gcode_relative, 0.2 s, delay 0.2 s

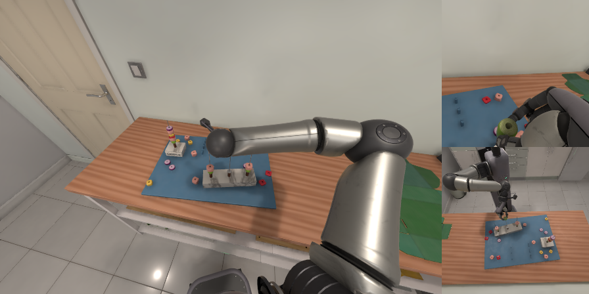R 493 -144 246, 48 13 -87, 26 -97 0, 8, tips 12 25 104, 14 54 105, 6 38 53, -9 36 47. Base. Camera 129 -20 635, 68 -16 -72, -23 -97 0

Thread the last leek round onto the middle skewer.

G91 G1 X-0.2 Y-0.1 Z-21.0 A0.0 B0.0 C0.0 S0.0
